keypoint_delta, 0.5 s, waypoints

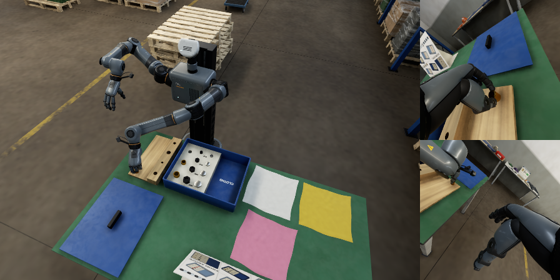R -542 926 1091, 0 100 0, -38 0 -92, 96, tips 17 -13 122, 29 106 123, 6 107 125, -18 107 121. L -390 1103 722, 0 100 0, -13 0 99, 5, tips 15 -31 123, 25 -62 124, 6 -44 68, -13 -40 60. Base. Camera 1985, 2 76 65, 100 -3 0

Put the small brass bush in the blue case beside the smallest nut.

R500500500 L501490500500500495498500505t504488497i499512496m500500496r500498497 B500500500
